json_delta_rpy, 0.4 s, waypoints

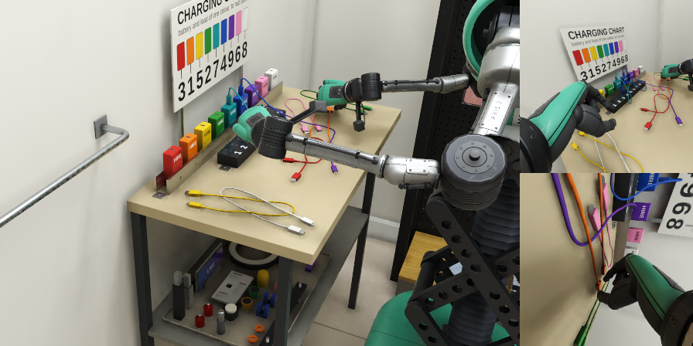R 489 -244 19, 20 -77 -60, 97 24 1, 11, tips 15 29 124, 15 65 125, 6 44 75, -10 40 66, -21 39 60. L 464 301 162, 7 -62 -78, -79 45 -42, 14, tips 15 -26 125, 15 -68 125, 6 -44 74, -10 -40 66, -22 -39 60. Base. Camera 32 1378 744, 33 -80 -50, -92 -40 4

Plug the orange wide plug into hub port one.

{"right": {"position": {"x": 0.1, "y": 0.0, "z": -10.5}, "grip": 0.12, "thumb": {"thumb_x": 0.1, "thumb_y": 0.5, "thumb_z": -0.2}, "index": {"index_x": 0.3, "index_y": -0.4, "index_z": -0.4}, "middle": {"middle_x": -0.1, "middle_y": -0.5, "middle_z": -0.2}, "ring": {"ring_x": -0.1, "ring_y": 0.1, "ring_z": -0.5}, "little": {"little_x": -0.4, "little_y": -0.3, "little_z": 0.3}}, "left": {"position": {"x": 0.0, "y": 0.1, "z": 0.0}, "rotation": {"roll": -0.4, "pitch": 0.4, "yaw": 0.2}, "thumb": {"thumb_x": -0.1, "thumb_y": -0.1, "thumb_z": 0.0}, "index": {"index_x": 0.1, "index_y": 0.5, "index_z": 0.0}, "middle": {"middle_x": 0.4, "middle_y": 0.0, "middle_z": 0.1}, "ring": {"ring_x": -0.1, "ring_y": 0.0, "ring_z": -0.9}, "little": {"little_x": 0.1, "little_y": 0.0, "little_z": -0.1}}, "base": {"forward": 0.1, "left": 0.3, "turn_left": 0.0}}
